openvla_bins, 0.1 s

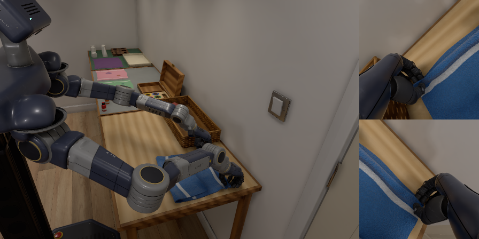R 194 263 980, -4 86 51, 84 -25 48, 6, tips 16 42 121, 21 61 124, 4 64 124, -12 61 122, -27 63 109. L 109 154 1161, -3 87 50, -98 8 -20, 4, tips 17 -43 120, 21 -62 124, 5 -63 124, -12 -61 122, -28 -63 110. Base. Camera 1507, 4 -86 -50

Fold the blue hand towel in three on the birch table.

126 129 128 128 128 128 0 129 129 128 127 127 128 128 128 128 128 127 128 128 127 128 127 128 128 128 128 128 0 128 128 128 128 128 128 128 128 128 128 128 128 128 128 128 128 128 128
